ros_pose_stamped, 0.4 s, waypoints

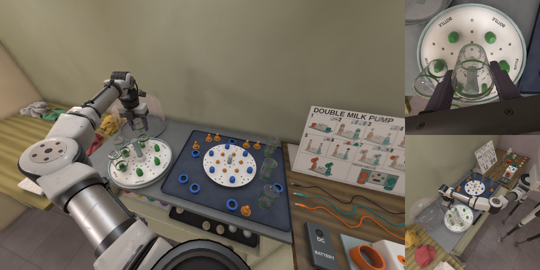R 811 278 186, -1 -1 -100, -8 -100 1, 51. Base. Camera 254 -2 627, 75 -2 -66, -3 -100 0
pose: {position: {x: 0.8111, y: 0.2781, z: 0.1857}, orientation: {x: 0.999, y: -0.042, z: -0.003, w: 0.003}}
gripper: {position: 0.0512}
base: {forward: 0.0000, left: 0.0000, turn_left: 0.000}

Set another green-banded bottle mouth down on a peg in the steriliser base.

pose: {position: {x: 0.8441, y: 0.3132, z: 0.1757}, orientation: {x: 1.000, y: 0.012, z: 0.000, w: -0.001}}
gripper: {position: 0.0444}
base: {forward: -0.0004, left: 0.0001, turn_left: 0.000}
